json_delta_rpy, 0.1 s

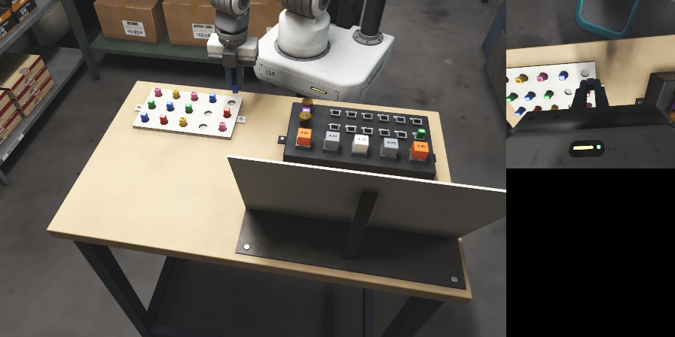R 360 -34 77, 0 0 -100, -37 93 -1, 13. Base. Camera 1002 433 679, -54 -36 -76, -53 85 -2

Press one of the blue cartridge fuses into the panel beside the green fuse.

{"arm": {"position": {"x": -3.0, "y": 21.6, "z": 6.1}, "rotation": {"roll": -0.1, "pitch": -0.1, "yaw": -0.1}, "grip": 0.00}}
